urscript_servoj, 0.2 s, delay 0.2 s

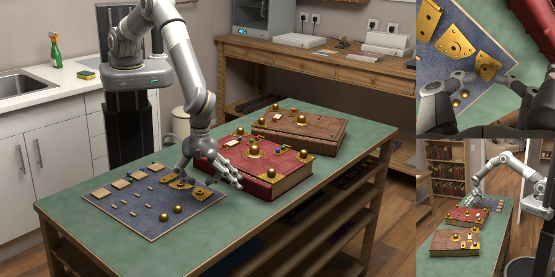R joints -13 56 -3 79 -10 53 -73, 696 130 912, 0 0 -100, 38 93 0, 31, tips 0 -28 158, 30 125 157, 0 26 160, -30 125 157. Torso joints 867. Base. Camera 1832 -204 1616, -87 27 -42, 30 95 0
servoj([-0.2354, 0.9741, -0.0528, 1.3774, -0.1811, 0.9245, -1.2683])
rq_move(204)
set_thumb([0.000, -0.028, 0.158])
set_index([0.030, 0.125, 0.157])
set_middle([0.000, 0.026, 0.160])
set_ring([-0.030, 0.125, 0.157])
set_torso([0.867])
set_base([0.000, 0.000, 0.0000])

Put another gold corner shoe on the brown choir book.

servoj([-0.2359, 0.9884, -0.0514, 1.3710, -0.1797, 0.9179, -1.2648])
set_index([0.030, 0.125, 0.156])
set_middle([0.000, 0.026, 0.161])
set_ring([-0.030, 0.125, 0.156])
set_base([0.000, 0.000, -0.0003])
